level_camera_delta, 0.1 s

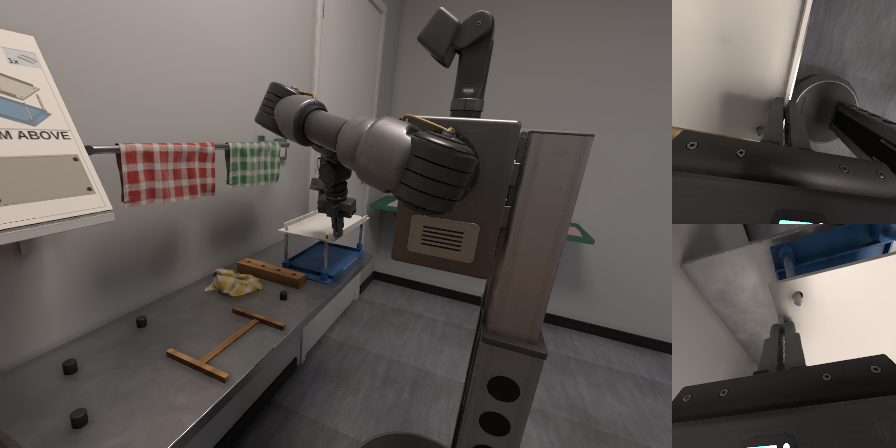R -40 322 1331, -10 96 -24, 91 -1 -42, 5. L 29 320 1016, 11 97 23, 91 0 -42, 5. Base. Camera 487, 2 28 96, 100 -7 0

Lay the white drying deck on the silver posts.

R500503500501500500495 L500504499500500500495 B500500500
